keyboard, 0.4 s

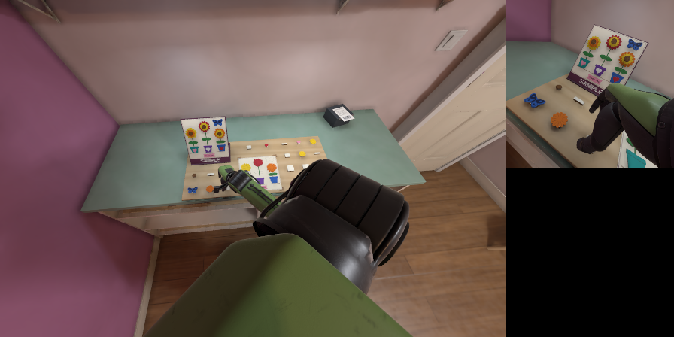R -145 701 370, -30 96 -2, -30 -7 95, 37, tips 15 11 124, 15 82 125, 6 44 74, -10 40 66. Base. Head -46 57. Camera 756, 0 84 54, 100 0 0

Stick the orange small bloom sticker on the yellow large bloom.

> a49 f14 s14 k3 j5
